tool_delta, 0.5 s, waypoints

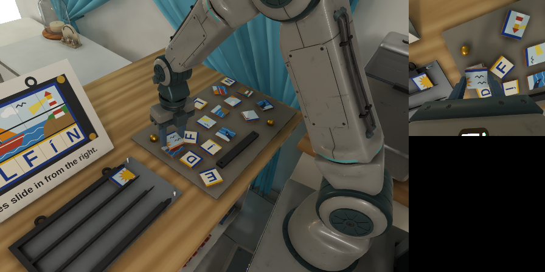R -40 565 567, 0 100 0, 79 -1 61, 49. Camera 626, 6 70 72, 100 -9 0

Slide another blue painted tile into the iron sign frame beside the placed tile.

R512425515501500469492
